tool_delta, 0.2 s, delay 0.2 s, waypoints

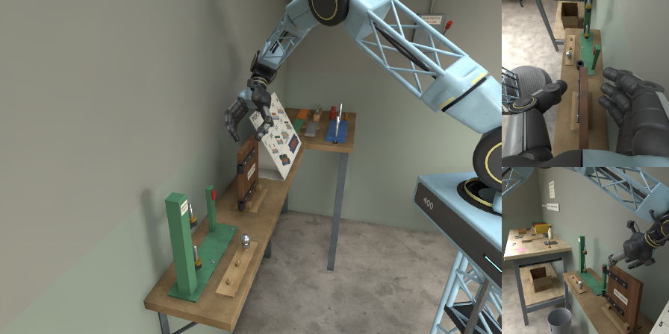R -22 397 1052, -24 68 -69, -95 -1 33, 61, tips 0 -46 176, 30 39 178, 0 39 178, -30 39 178. Camera 668, -1 45 89, 100 1 0

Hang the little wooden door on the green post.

R485503477504500497497t500504500i500500500m500500500r500500500
